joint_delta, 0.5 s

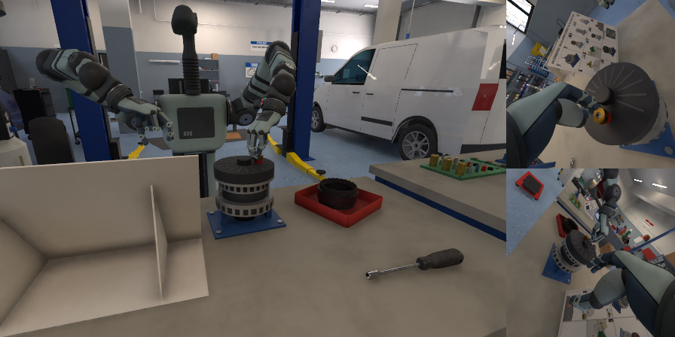R joints 151 48 42 107 21 -36 -73, 487 -140 240, 10 20 -98, 40 89 22, 57, tips 12 5 104, 20 74 105, 6 74 105, -8 34 55. L joints 146 18 20 90 -4 -35 -48, 567 110 197, 2 -2 -100, -60 80 -3, 0, tips 3 -50 95, 20 -46 105, 7 -46 106, -8 -36 47. Torso joints 622. Base. Camera 1185 -105 384, -90 29 -33, 31 95 1

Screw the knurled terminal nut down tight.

R498499500498499499499524t500486500i500514500m500514500r500500500 L554516485510524473527512t507525507i501493501m500492501r500503508 B500500501
